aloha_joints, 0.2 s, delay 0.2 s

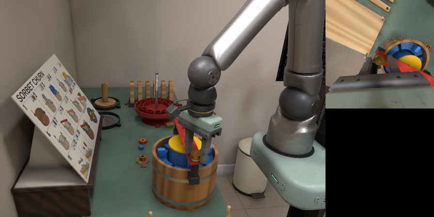R joints -27 11 -7 124 2 45 167, 406 136 222, 0 0 -100, 52 -86 0, 45. Torso joints 534. Base. Camera 595 734 632, -14 -90 -41, -99 14 3
[-0.469, 0.185, -0.124, 2.166, 0.033, 0.790, 2.923, 0.41, 0.534, 0.000, 0.000, 0.000]

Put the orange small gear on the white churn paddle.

[-0.471, 0.174, -0.125, 2.161, 0.031, 0.805, 2.930, 0.43, 0.534, 0.000, 0.000, 0.000]
